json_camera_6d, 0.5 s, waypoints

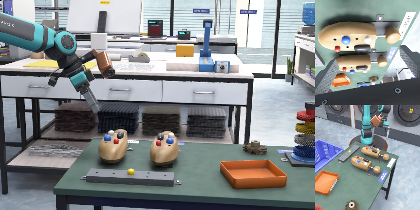R -210 0 1443, 45 85 27, -17 -22 96, 110. Camera 489, 2 -98 -22
{"arm": {"position": [-0.210, 0.000, 1.443], "rotation": [-0.874, 0.483, -0.049, -0.173, -0.215, 0.961], "gripper": 0.110}}

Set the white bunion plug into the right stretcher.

{"done": true}
